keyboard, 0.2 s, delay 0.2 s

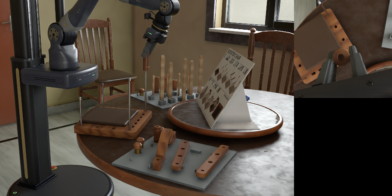R -1 249 1579, -40 89 22, 49 0 87, 24. Base. Camera 535, 0 27 96, 100 -1 0

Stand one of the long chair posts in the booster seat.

> f37 s1 x24
